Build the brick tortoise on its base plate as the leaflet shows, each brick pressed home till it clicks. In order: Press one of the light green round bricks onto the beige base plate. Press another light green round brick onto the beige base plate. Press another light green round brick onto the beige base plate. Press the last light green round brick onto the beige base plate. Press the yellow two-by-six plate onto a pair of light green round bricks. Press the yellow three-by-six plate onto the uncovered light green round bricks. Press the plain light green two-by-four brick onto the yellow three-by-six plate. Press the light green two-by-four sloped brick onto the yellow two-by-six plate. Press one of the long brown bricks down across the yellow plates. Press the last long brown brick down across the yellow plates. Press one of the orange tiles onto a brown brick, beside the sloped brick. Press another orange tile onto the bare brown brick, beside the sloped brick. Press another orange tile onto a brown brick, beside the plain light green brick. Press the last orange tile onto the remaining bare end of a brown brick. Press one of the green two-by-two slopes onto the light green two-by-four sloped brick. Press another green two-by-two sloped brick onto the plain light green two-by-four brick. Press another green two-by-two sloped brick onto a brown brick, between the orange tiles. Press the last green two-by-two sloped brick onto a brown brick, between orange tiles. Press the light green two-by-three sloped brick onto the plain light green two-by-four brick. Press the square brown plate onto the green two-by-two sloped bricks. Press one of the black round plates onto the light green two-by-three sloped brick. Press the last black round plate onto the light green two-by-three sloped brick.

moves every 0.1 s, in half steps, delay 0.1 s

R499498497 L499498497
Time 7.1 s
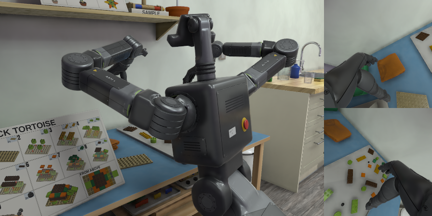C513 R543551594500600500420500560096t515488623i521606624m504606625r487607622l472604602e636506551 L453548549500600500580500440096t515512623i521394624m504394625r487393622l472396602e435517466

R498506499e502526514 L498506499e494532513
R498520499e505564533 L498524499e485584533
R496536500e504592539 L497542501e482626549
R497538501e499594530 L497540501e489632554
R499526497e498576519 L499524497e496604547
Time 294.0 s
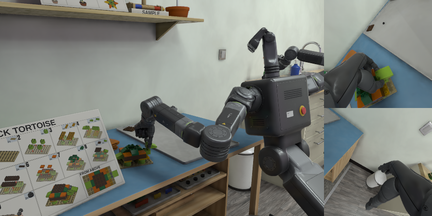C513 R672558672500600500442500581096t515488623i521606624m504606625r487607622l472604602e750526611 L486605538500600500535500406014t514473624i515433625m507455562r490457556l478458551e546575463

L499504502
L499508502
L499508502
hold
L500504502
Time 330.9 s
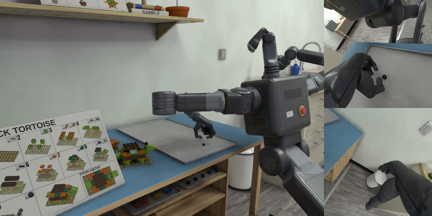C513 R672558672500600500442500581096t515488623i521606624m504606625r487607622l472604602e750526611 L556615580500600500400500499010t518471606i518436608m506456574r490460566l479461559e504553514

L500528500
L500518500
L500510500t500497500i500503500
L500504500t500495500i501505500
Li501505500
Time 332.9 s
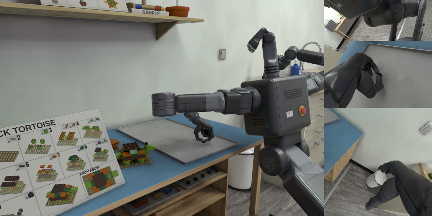C513 R672558672500600500442500581096t515488623i521606624m504606625r487607622l472604602e750526611 L556617580500600500400500499000t518465606i519446608m506456568r490460560l479460554e504554514

L493414496m500499498r499499499e505472486
L479406489i501503498m500499498r499499499e508472473
L457422473t500496498i501504497r500499498l500499499
L428454455500496498500t500495498i501505497m500500498r500499498
L406484440t500494497m500500498r500499498l500499498
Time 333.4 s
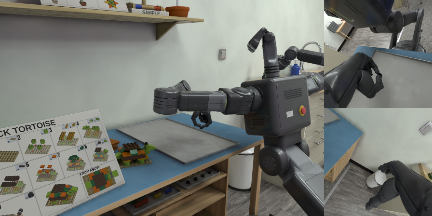C513 R672558672500600500442500581096t515488623i521606624m504606625r487607622l472604602e750526610 L551598577500600501400500499000t518465606i519446608m506455565r490458558l478459553e506549508

L397496436498494500500t500493496i501506496
L397500436t501492496i502507496
L399500437498496500500r500499499
L399500435498496500500t501491496i502508496
L399502437498496500500
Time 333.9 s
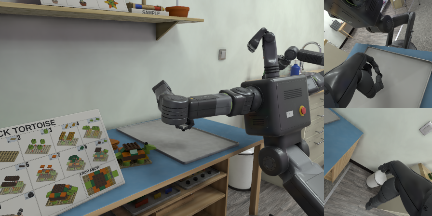C513 R672558672500600500442500581096t515488623i521606624m504606625r487607622l472604602e750526610 L524597560501600501400501494000t518465606i521446608m506455563r490457556l478458551e515554488

L397502436499496502500
L397502436499496502500
L399500437499496502500
L399500439498496500500
L409504445498496500500
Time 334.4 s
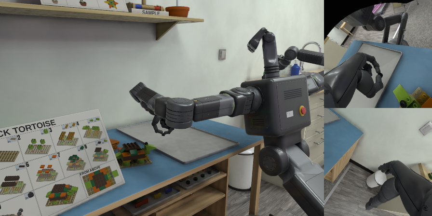C513 R672558672500600500442500581096t515488623i521606624m504606625r487607622l472604602e750526610 L502597546501600501400501490000t518464606i522446609m506455563r490457556l478458551e517555484

L422512455i499509494
L443518468499498502500
L464524480
L483522490
L493514497
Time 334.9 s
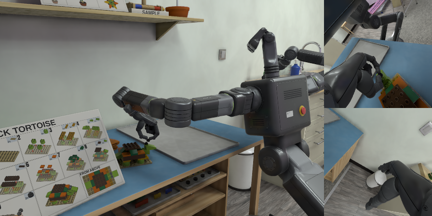C513 R672558672500600500442500581096t515488623i521606624m504606625r487607622l472604602e750526610 L487600537501600501401501488000t518465606i522446609m506455563r490457556l478458551e516555486

hold
hold
Lt502492496
hold
hold
